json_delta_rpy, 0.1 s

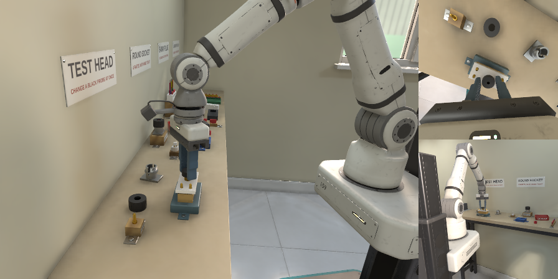R 587 31 81, -1 0 -100, 28 -96 -1, 33. Base. Camera 668 615 378, -20 -92 -35, -98 19 5

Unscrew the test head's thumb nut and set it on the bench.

{"arm": {"grip": 0.14}}
